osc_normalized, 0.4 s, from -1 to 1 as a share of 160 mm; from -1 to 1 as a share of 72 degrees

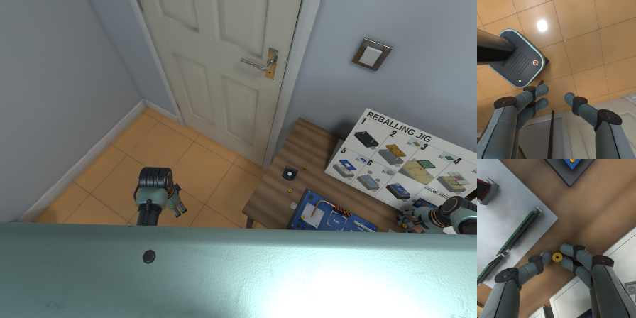R 266 -619 17, 0 0 -100, 96 28 0, 14, tips 0 -17 145, 12 14 147, -12 14 147. L 307 230 82, -3 3 -100, 77 64 -1, 24, tips 0 21 145, 12 -20 147, -12 -20 146. Base. Camera 113 0 872, 44 1 -90, 3 -100 0

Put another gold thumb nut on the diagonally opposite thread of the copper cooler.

[0.000, 0.000, 0.000, 0.000, 0.000, 0.000, 0.88, 0.000, -0.005, 0.001, 0.000, -0.036, 0.001, 0.000, -0.005, 0.001, 0.000, 0.000, 0.000, 0.000, 0.000, 0.000, 0.62, 0.000, 0.000, 0.000, 0.000, 0.000, 0.000, 0.000, 0.000, 0.000, 0.000, 0.000, 0.000]
